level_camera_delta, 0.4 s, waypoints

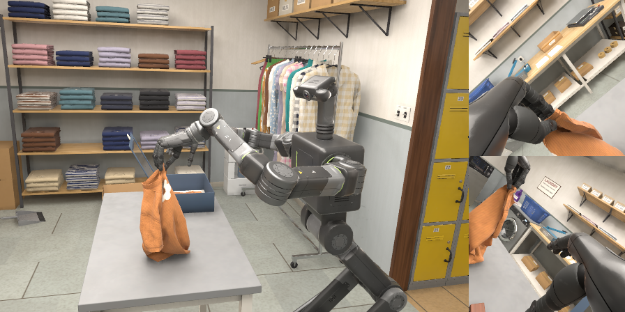R -201 432 1555, -34 82 -46, -49 -57 -66, 96, tips 15 -12 123, 21 106 124, 4 106 125, -13 107 122, -28 104 102. L -221 366 1223, -32 95 -1, 94 32 5, 0, tips 15 -36 124, 22 -51 126, 4 -51 127, -12 -47 122, -27 -49 110. Base. Camera 713, 1 26 97, 100 -4 0

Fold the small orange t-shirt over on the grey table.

R500500500t500500500r500500500 L506487497499502501500t507455473i496526486m501515492r500499500l500500500 B500500500
